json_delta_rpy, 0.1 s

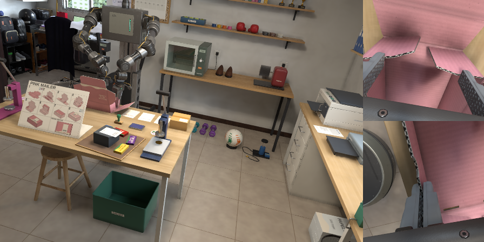R 468 -3 65, 9 8 -99, 100 -6 8, 3. L 561 147 89, -2 -18 -98, 99 -11 0, 100. Base. Camera 2468 927 914, -90 -12 -42, -19 97 13

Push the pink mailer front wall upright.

{"right": {"grip": 0.00}, "left": {"position": {"x": -0.8, "y": 0.0, "z": -2.0}, "rotation": {"roll": 0.0, "pitch": -0.7, "yaw": 0.1}}}
